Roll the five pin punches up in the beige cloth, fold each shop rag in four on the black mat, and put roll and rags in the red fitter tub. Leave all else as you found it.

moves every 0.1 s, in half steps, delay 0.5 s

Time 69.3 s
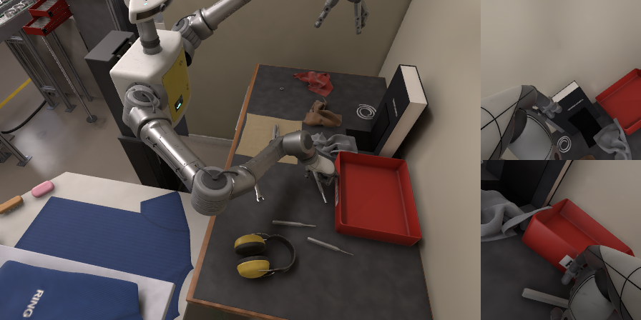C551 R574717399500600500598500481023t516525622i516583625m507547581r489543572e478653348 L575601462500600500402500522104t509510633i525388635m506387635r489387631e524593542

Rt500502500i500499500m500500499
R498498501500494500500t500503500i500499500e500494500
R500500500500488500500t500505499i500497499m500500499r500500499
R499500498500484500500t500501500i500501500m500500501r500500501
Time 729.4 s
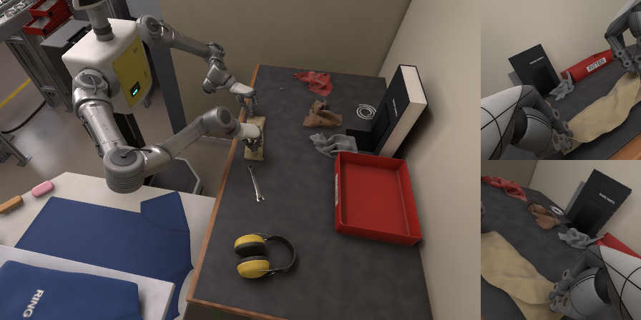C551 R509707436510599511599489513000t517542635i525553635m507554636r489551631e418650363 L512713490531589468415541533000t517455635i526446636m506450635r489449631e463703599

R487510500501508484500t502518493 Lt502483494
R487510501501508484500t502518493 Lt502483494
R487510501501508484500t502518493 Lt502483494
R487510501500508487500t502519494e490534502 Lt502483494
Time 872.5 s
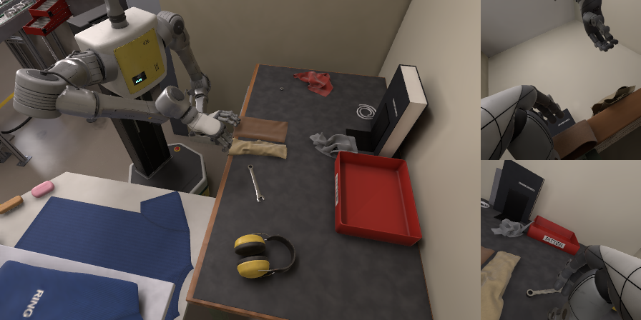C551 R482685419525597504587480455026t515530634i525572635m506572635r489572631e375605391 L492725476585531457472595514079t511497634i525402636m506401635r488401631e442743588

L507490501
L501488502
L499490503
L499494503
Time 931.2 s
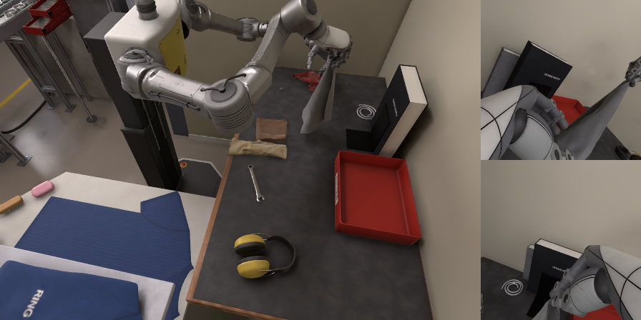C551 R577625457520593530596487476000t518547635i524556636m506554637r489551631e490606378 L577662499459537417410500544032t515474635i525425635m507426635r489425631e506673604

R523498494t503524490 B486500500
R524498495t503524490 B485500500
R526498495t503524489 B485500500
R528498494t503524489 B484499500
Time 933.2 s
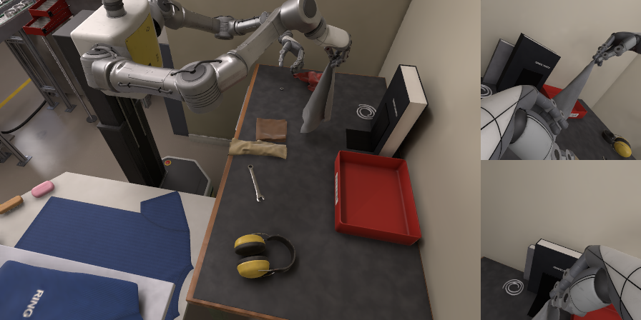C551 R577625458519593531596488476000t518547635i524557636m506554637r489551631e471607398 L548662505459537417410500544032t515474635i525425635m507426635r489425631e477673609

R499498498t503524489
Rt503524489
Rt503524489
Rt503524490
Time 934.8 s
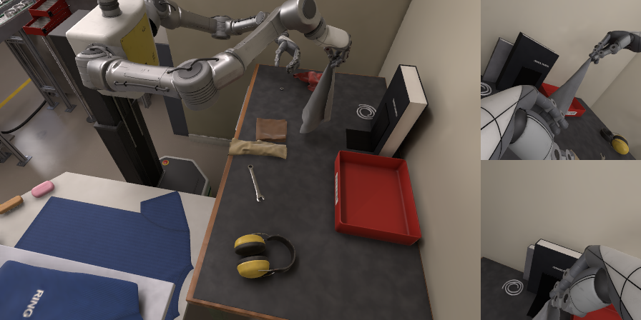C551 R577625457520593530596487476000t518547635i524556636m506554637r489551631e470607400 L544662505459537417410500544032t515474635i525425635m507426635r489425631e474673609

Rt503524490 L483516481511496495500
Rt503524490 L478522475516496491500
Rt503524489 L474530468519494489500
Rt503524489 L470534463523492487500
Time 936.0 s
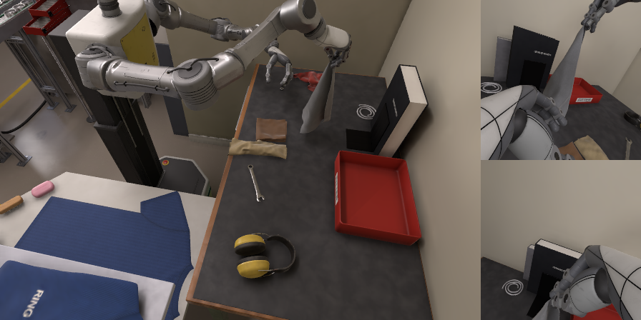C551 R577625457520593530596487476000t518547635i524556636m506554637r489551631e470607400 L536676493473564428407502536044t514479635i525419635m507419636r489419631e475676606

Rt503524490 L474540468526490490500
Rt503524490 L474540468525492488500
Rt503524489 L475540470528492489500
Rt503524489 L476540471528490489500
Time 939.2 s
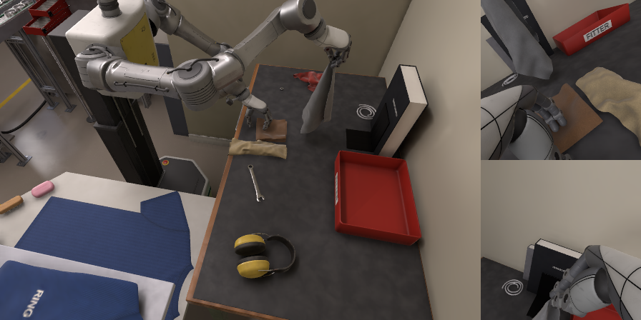C551 R577625457520593531596487476000t518547635i524556636m506554637r489551631e470607400 L519717473504599487402506518044t514479635i525419635m507419636r489419631e479689570

Rt503524490
Rt503524490 L497500499
Rt503524489
Rt503524489
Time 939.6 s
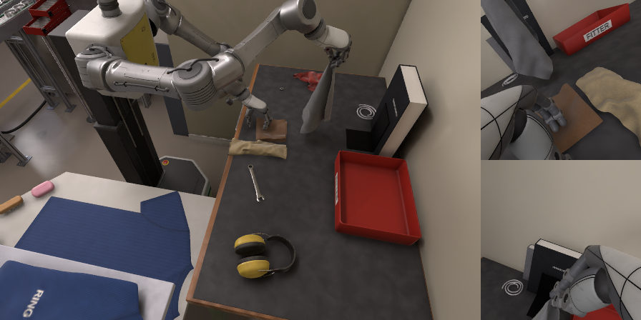C551 R577625457520593531596487476000t518547635i524556636m506553637r489551631e470607400 L519717473504599487402506518044t514479635i525419635m507419636r489419631e479689570

Rt503524489
Rt503524489 L498500501
Rt503524490 L498502501
Rt503524490 L498502501
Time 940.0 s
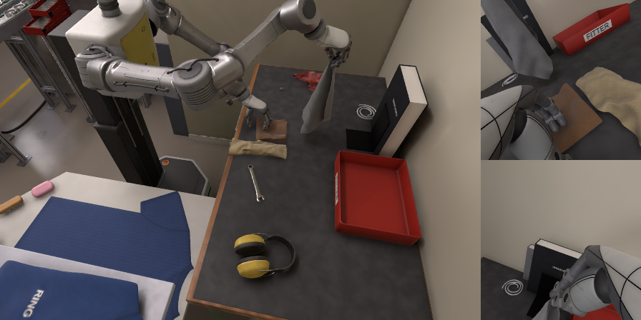C551 R577625457520593530596487476000t518547635i524556636m506554637r489551631e470607400 L519717473504599487402506518044t514479635i525419635m507419636r489419631e479689570

Rt503524490
Rt503524489
Rt503524489
Rt503524489
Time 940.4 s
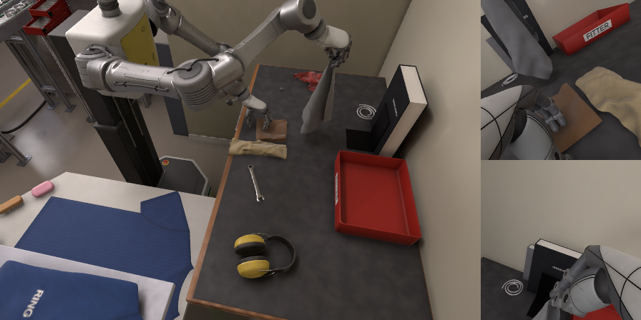C551 R577625457520593531596487476000t518547635i524556636m506553637r489551631e470607400 L519718473504599487402506518044t514479635i525419635m507419636r489419631e479689570

Rt503524490
Rt503524490
Rt503524490 Lt501497500i500501500m500502500r500502500
Rt503524489 L500500500t501495499m500501500r500504500
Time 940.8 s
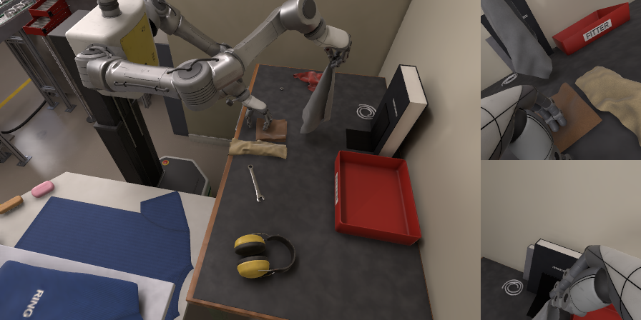C551 R577625457520593531596487476000t518547635i524556636m506554637r489551631e470607400 L519718473504599487402506518044t514479635i525419635m507419635r489419631e479689570

Rt503524489 L502500499t501491499i500503500m500502500r500506500
Rt503524489 L502500499t501497500m500503500r500502500
Rt503524489 L503500501t500498500i500505500m500505500r500503500
Rt503524490 L504500500i500505500r500502500
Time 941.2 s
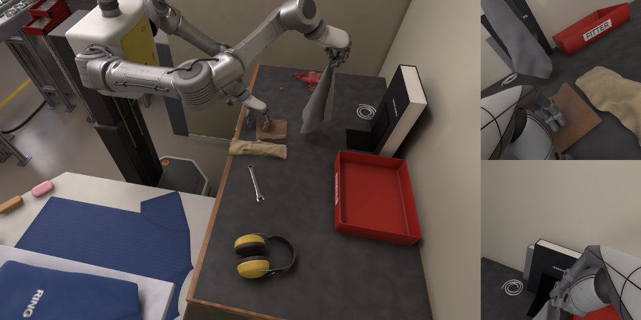C551 R577625457520593531596487476000t518547635i524556636m506554637r489551631e470607400 L519718473504599487402506518043t514479635i525419635m507420635r489419631e479689570

Rt503524490 L504500498t500497500i500502500m500501500r500504500
Rt503524490 L502498499t500501500m500501500r500501500
Rt503524489 L503498501t500497500i500503500m500503500r500503500
Rt503524489 L504498500t501496500i500505500m500504500r500503500
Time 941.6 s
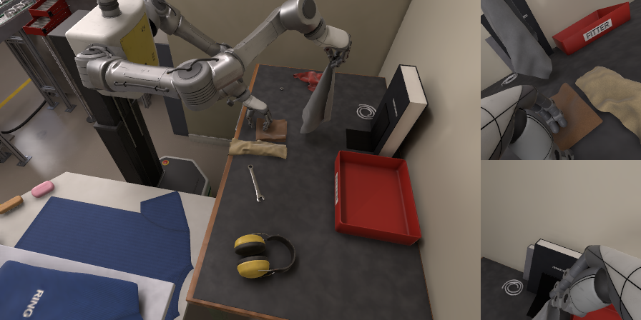C551 R577625457520593531596487476000t518547635i524556636m506553637r489551631e470607400 L520718473504599487402507518034t515473634i525423635m507423635r489424631e479689570

Rt503524489 L504498500t501496500m500504500r500505500
Rt503524489 L504498498t501496500i500505500m500504501r500504500
Rt503524490 L504498498t500497499i500502499m499500500r500505500
Rt503524490 L503500501t501489497i499506498m500502499r500504500
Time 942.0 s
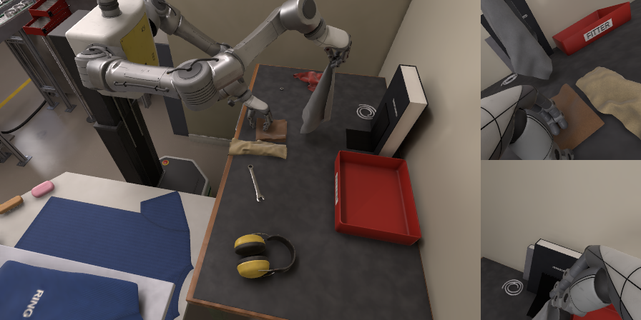C551 R577625457520593531596487476000t518547635i524556636m506554637r489551631e470607400 L521718472504599487402506519028t515472634i525427635m507428635r489427631e479689570

Rt503524490 L503500501t502482495i499510497m500504499r500504500
Rt503524489 L504498500t501483495m500504499
Rt503524489 L504498498t500489496
Rt503524489 L504500498t499494498i500504499m500503499r500502500
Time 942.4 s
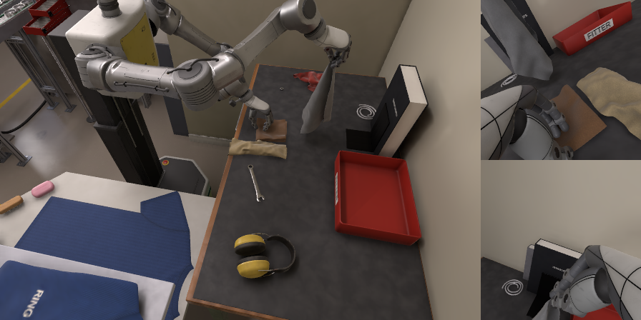C551 R577625457520593530596487476000t518547635i524556636m506553637r489551631e470607400 L522718472504599487402506518019t516467634i525432635m507432635r489432631e480689569

Rt503524490 L502500499t499495499m500503500r500502500
Rt503524490 L500500500t499495499
Rt503524490 Lt499494498i499505499m500502500r500502500
Rt503524489 Lt499494498i499506499m500502500r500502500
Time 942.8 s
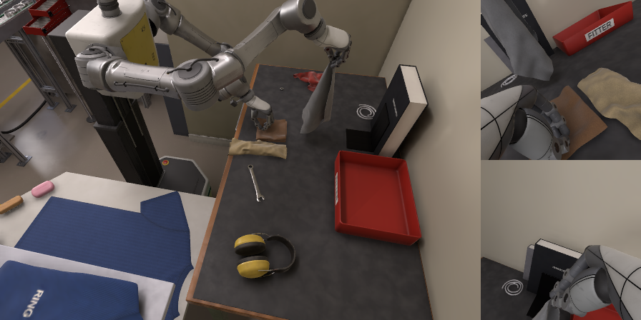C551 R577625457520593530596487476000t518547635i524556636m506554637r489551631e470607400 L523718472504599487402506518000t519452630i524440633m506436633r489436631e480688569

Rt503524489 Lt499494498m500502500r500502500
Rt503524489 L498498501t498509504i501497501m500498502
Rt503524489 Lt499506504i501500501m500501502r500504500
Rt503524490 Li500501501r500504500
Rt503524490 Lt500500502m500502502r500505500
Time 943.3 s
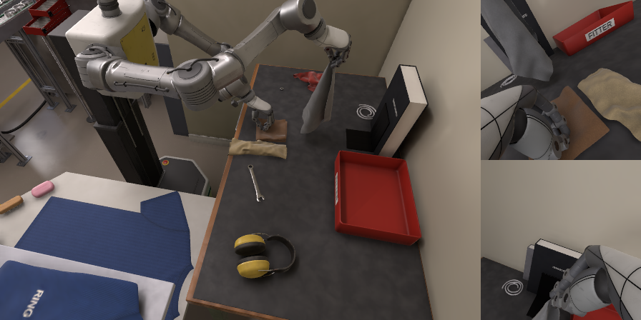C551 R577625457520593530596487476000t518547635i524556636m506554637r489551631e470607400 L524718472504599487402506518000t519451630i524440634m506439633r489440631e480688569

Rt503524490 Lt500498501i500504500m500503501r500505500
Rt503524489 Lt500497500i500504500m500504500r500504500
Rt503524489 L498500501t501495500i500505500m500505500
Rt503524489 L498494501i500506500m500505500
Rt503524490 L496486502t500503499i500500499m500497500r500494500
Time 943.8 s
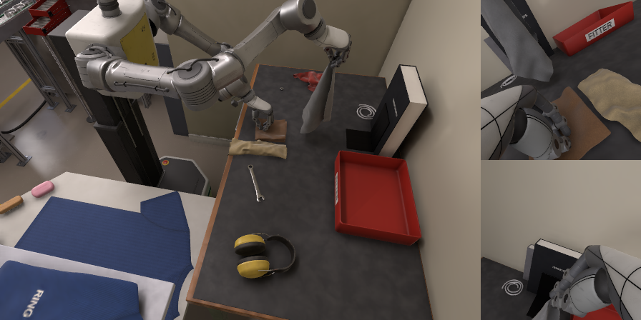C551 R577625457520593531596487476000t518547635i524556636m506554637r489551631e470607400 L524718472504599487402507518000t518455634i525440635m506441635r489444631e480688569

Rt503524490 L496482502t499507499i500495500m500491501r500489501
Rt503524490 L494482501t498510499i500493500m500489501r500492499
Rt503524489 L492488502502500495500t498511500i499489500m500489500r500489500
Rt503524489 L492494502503500492500t498511500i499488500m500490499r500488500
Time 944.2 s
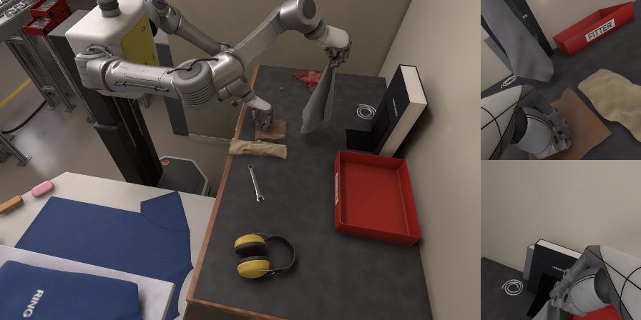C551 R577625457520593531596487476000t518547635i524556636m506554637r489551631e470607400 L524718472504599487402506518000t518454635i525443636m506445635r489448631e480688569

Rt503524489 L492498502t498511500i499488499m500489499r500487501
Rt503524489 L493500503t498511500i500488500m500489500r500487500
Rt503524490 L491498504t498510500i500491500m500490500r500490500
Rt503524490 L491498504m500494500
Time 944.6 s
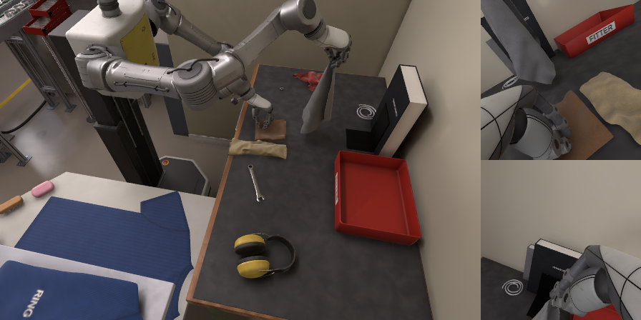C551 R577625457520593531596487476000t518547635i524556636m506554637r489551631e470607400 L524714472505599487402507518008t517461634i526438636m506437636r489439631e481687569

Rt503524490 L490498502
Rt503524489 L490498502
Rt503524489 L490498502
Rt503524489 L493498503
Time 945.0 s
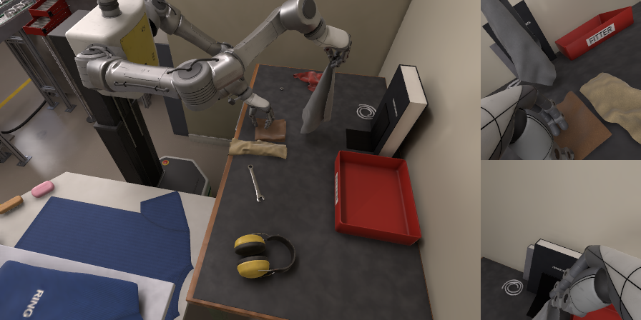C551 R577625457520593531596487476000t518547635i524556636m506553637r489551631e470607400 L522714472507599488402510518034t514474635i525424636m506424635r489424631e480688569

Rt503524489 L493498503
Rt503524490 L490500502
Rt503524490 L492504502
Rt503524490 L496508502
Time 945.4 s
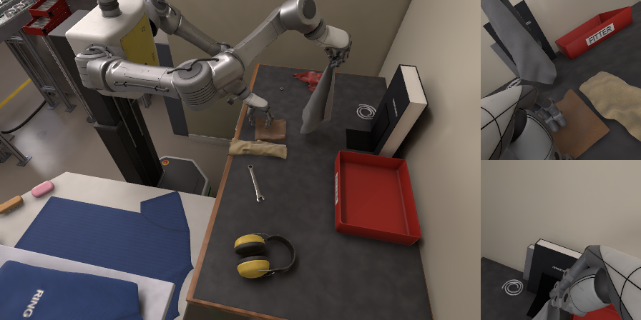C551 R577625457520593531596487476000t518547635i524556636m506554637r489551631e470607400 L521714473507599488402510518043t514479635i525420636m506419635r489419631e480689569

Rt503524489 L498510501
Rt503524489 L498510501
Rt503524489 L498508501
Rt503524489 L498506501
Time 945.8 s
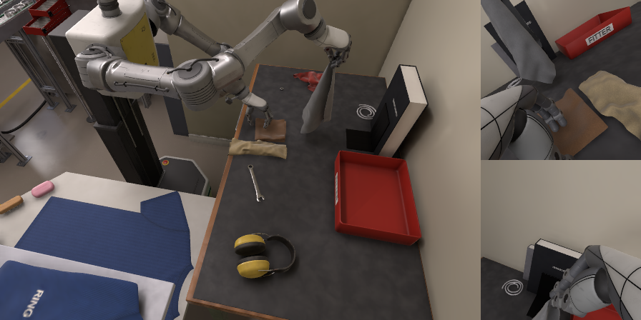C551 R577625457520593531596487476000t518547635i524556636m506553637r489551631e470607400 L519714473508599488402510518043t514479635i525420636m506419635r489419631e479689570

Rt503524490
Rt503524490
Rt503524490
Rt503524489
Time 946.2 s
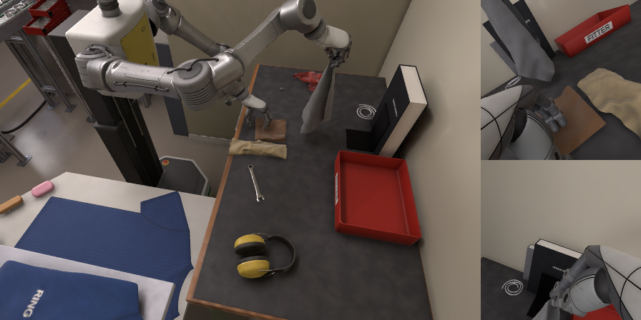C551 R577625457520593531596487476000t518547635i524556636m506553637r489551631e470607400 L519717473507599488402509518043t514479635i525420636m506419635r489419631e478690570

Rt503524489
Rt503524489
Rt503524489
Rt503524490 L498500501
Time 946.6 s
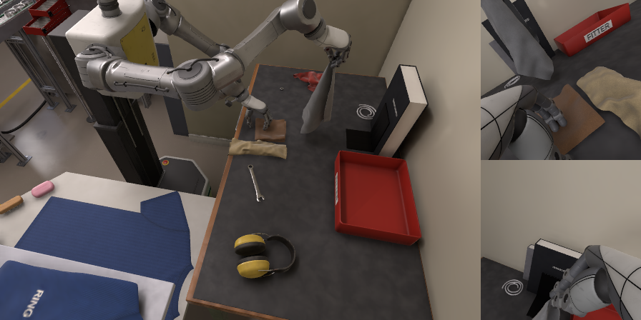C551 R577625457520593531596487476000t518547635i524556636m506554637r489551631e470607400 L519718473507599488402510518043t514479635i525420636m506419635r489419631e478690570

Rt503524490
Rt503524490 L497502499
Rt503524489
Rt503524489 L498502501
Rt503524489
Rt503524489 L498500501t500500499
Rt503524490
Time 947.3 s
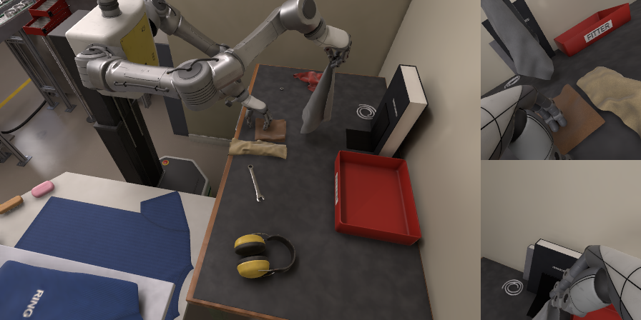C551 R577625457520593530596487476000t518547635i524556636m506554637r489551631e470607400 L519718473507599488402509518043t514479634i525420636m506419635r489419631e478690570

Rt503524490
Rt503524490
Rt503524489
Rt503524489
Rt503524489
Rt503524489 Lt500498501i500501500m500502500r500501500
Rt503524490 L500500500t500497500i500503499m500501500
Rt503524490 L502500499t500492499i500506499m500503499r500503500
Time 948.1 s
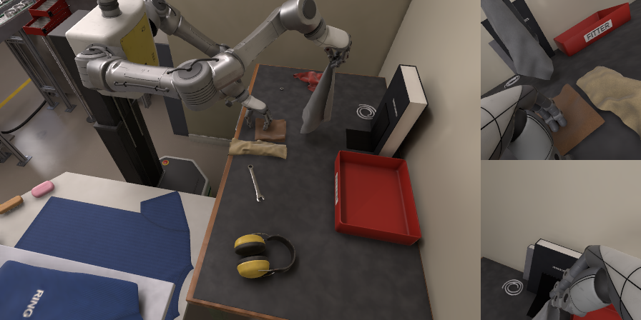C551 R577625457520593531596487476000t518547635i524556636m506554637r489551631e470607400 L519718473507599488402509518043t514479633i525420636m506419635r489419631e478690570

Rt503524490 L502500499499498498500t501484497i500510498m500504499
Rt503524489 L503498501t501487498m500504499r500504500
Rt503524489 L503498501499500498500t501486497i499509498m500506499
Rt503524489 L502498499t499508502i500496501m500499501r500501500
Rt503524489 L502498499501500497500t498508503i500496502m500501501r500503500
Rt503524490 L502498499t498509503i501494502m500498501r500505500
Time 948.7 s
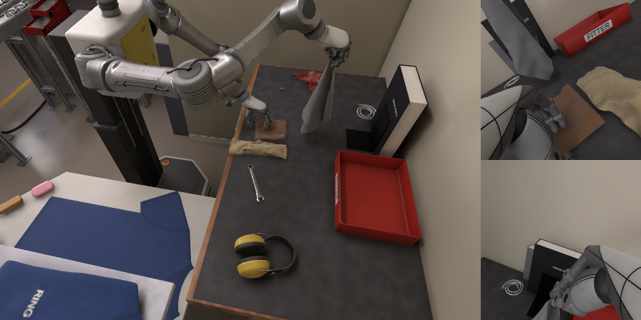C551 R577625457520593530596487476000t518547635i524556636m506554637r489551631e470607400 L520718473508599488402510518032t515472633i525426635m506422635r489422631e478690570

Rt503524490 L502498499499500498500t500497500i500501500m500501500r500506500
Rt503524490 L503500501498500496500t501488497i500507498m500503499r500505500
Rt503524489 L503500501t502482495i499510498m500506499
Rt503524489 Lt501487496m500505499r500502500
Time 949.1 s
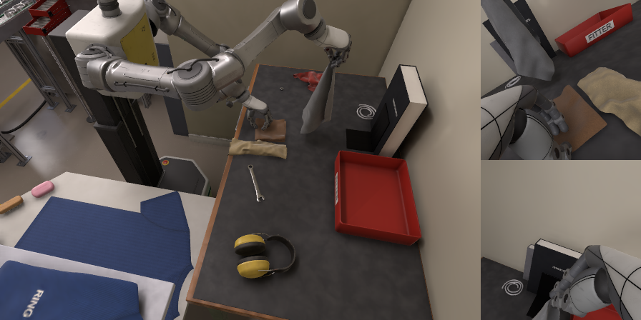C551 R577625457520593530596487476000t518547635i524556636m506553637r489551631e470607400 L521718473509599488402511518027t515469633i524428635m506425635r489424631e478690570

Rt503524489 L502496499498500496500t498508503i501496502m500499501
Rt503524489 L502498499t498510504i501496502m500500501r500503500
Rt503524490 L503502501500498496500t499507503i501500501m500503501
Rt503524490 L503504501499498494500t500501501i500504500r500505500
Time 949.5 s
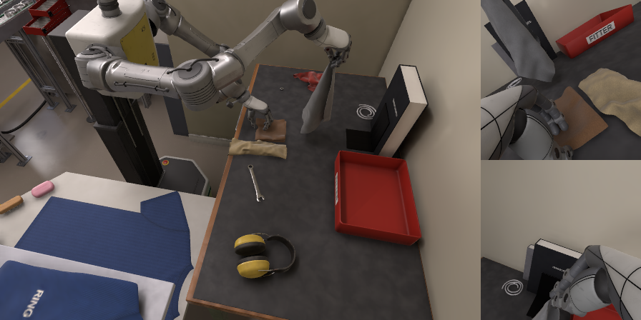C551 R577625457520593531596487476000t518547635i524556636m506554637r489551631e470607400 L522718473511599487402513518015t517461632i524433634m506428634r489431631e478690570

Rt503524490 L503504501498500492500t500499501i500505500m500505500r500505500
Rt503524489 L503502501498500492500i500504500m500505500r500505500
Rt503524489 L504502500498498492500t500500501i500505500m500505500r500505500
Rt503524489 L504502498499498494500t500499501i500505500m500505500r500505500
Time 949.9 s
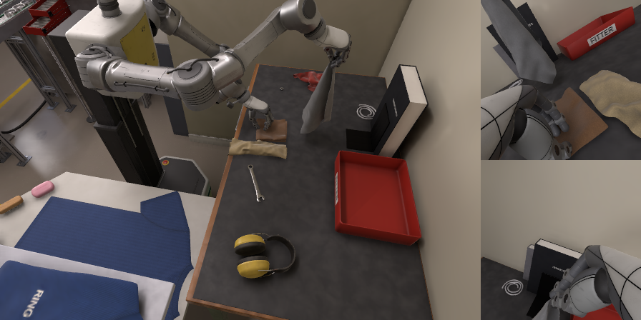C551 R577625457520593531596487476000t518547635i524556636m506553637r489551631e470607400 L523718472513598487403515517015t517462633i525432635m506430635r489433631e478691570

Rt503524489 Lt500498501i500505500m500505500r500505500
Rt503524490 Lt500498501i500505500m500505500r500505500
Rt503524490 Lt500497501i500505500m500505500r500505500
Rt503524490 Lt500497501i500505500m500505500r500505500
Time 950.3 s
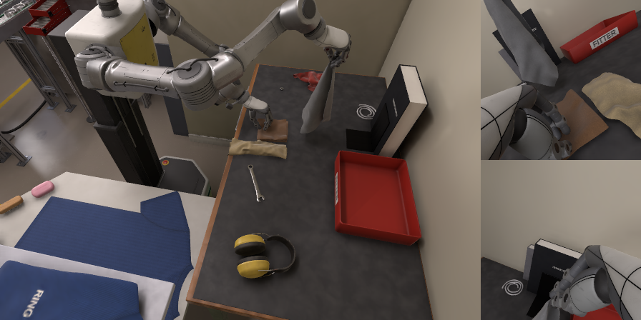C551 R577625457520593530596487476000t518547635i524556636m506553637r489551631e470607400 L524717472519597486404522516005t517459634i525439635m506437635r489440631e477691570

Rt503524489 Lt501496500i500506499m500505500
Rt503524489 Lt501495500m500505500
Rt503524489 Lt501492498i498506498m500502499
Rt503524489 Lt502483494i497510496m500504497
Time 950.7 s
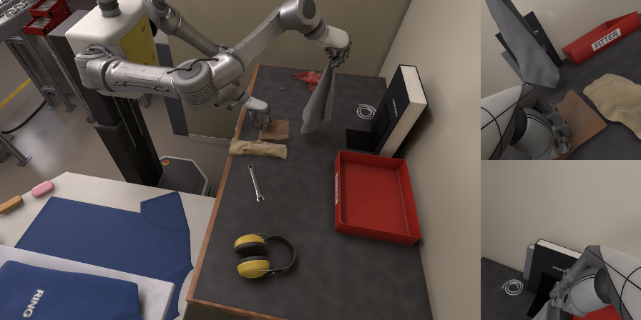C551 R577625457520593531596487476000t518547635i524556636m506554637r489551631e470607400 L524717472520597486404522516000t517456634i525443636m506442635r489445632e477692570

Rt503524490 Lt503476490i495515494m499507496
Rt503524490 Lt503477491
Rt503524490 Lt502478491
Rt503524489 Lt502478491
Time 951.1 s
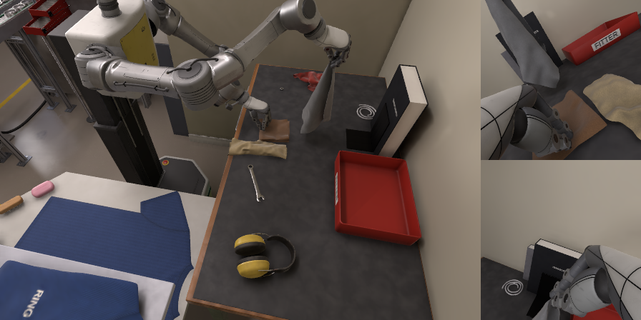C551 R577625457520593530596487476000t518547635i524556636m506553637r489551631e470607400 L524717472520597486404522516000t518454636i526445636m507446636r489449632e477692570

Rt503524489 Lt502478492
Rt503524489 Lt502478492
Rt503524489 L498496501t502478491
Rt503524490 L498490501t502478491
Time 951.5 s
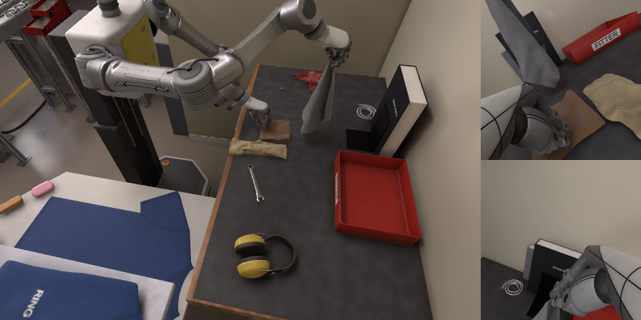C551 R577625457520593531596487476000t518547635i524556636m506554637r489551631e470607400 L524718472520597486404522516000t518452635i524444636m506449635r489449632e477692570

Rt503524490 L498484501t502480491i497515494m500503498r500499500
Rt503524490 L500486500500502500500t500493497i500503499m501493501r499491501
Rt503524489 L504490500499502503500t497516500i502483502m501474504r500480501
Rt503524489 L509492500500500504500t495528500i501473500m501465503r500471500
Rt503524489 L513492499501500506500i501474500m500474500
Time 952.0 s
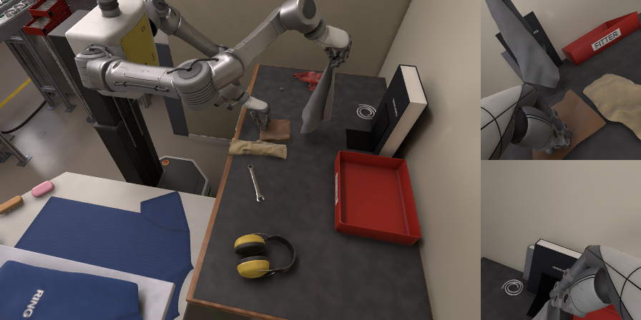C551 R577625457520593531596487476000t518547635i524556636m506553637r489551631e470607400 L524717472520597486404522516000t518452635i524444636m506449635r489449632e477691570

Rt503524489 L512492497502502508500t497522499i499482498m500487497r500488499
Rt503524490 L513492499502502505500i499491498r500491499
Rt503524490 L513494499502500505500t499505499
Rt503524490 L513494499501500506500
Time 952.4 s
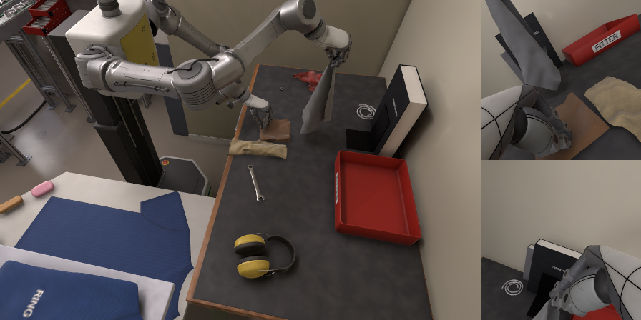C551 R577625457520593530596487476000t518547635i524556636m506554637r489551631e470607400 L526715472518597486404520516017t516463635i526433639m507427638r489431632e478690569

Rt503524489 L512496497501502506500r500499500
Rt503524489 L513498499501502506500
Rt503524489 L513498499501500506500
Rt503524489 L511500499500500504500
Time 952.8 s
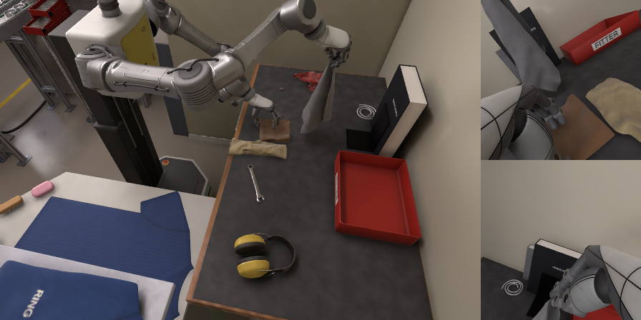C551 R577625457520593530596487476000t518547635i524556636m506554637r489551631e470607400 L529714471513598487403515518053t513484634i525415636m507414635r489414631e481688568

Rt503524490 L510502498502500504500
Rt503524490 L512502497502500505500
Rt503524490 L512502497501502506500e512486492
Rt503524489 L511504499500502504500
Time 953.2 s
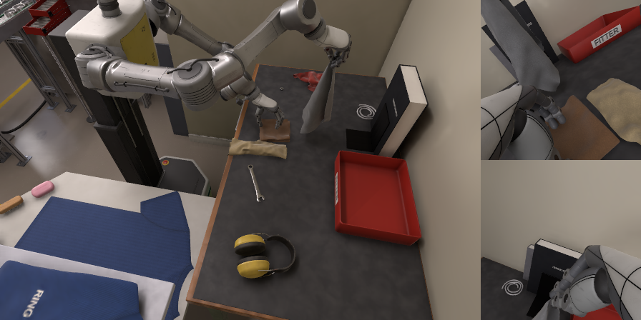C551 R577625457520593530596487476000t518547635i524556636m506553637r489551631e470607400 L532714471508599488402510518054t513484634i525414636m507414635r489413631e482686567

Rt503524489 L509504500500500504500
Rt503524489 L506504499
Rt503524489 L502506499
Rt503524490 L498510501
